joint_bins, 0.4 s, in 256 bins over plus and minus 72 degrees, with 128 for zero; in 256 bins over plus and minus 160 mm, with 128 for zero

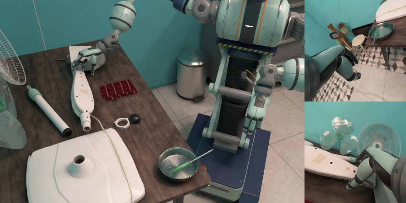R joints 37 109 -75 104 -15 -32 147, 423 -711 96, 52 -16 -84, 53 -70 47, 58, tips 16 -5 125, 15 93 126, 6 44 74, -10 40 66. L joints 85 39 -86 116 51 -84 78, 545 105 122, 0 0 -100, -100 0 0, 31, tips 15 -23 124, 24 -70 125, 7 -70 125, -10 -40 66. Torso joints 292. Camera 1496 97 982, -71 -29 -64, -38 93 0

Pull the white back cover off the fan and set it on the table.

129 125 125 123 123 129 133 114 128 138 128 128 117 127 128 128 127 128 128 127 128 128 128 128 128 128 128 85 128 128 128 128 128 128 128 128 128 128 128 128 128
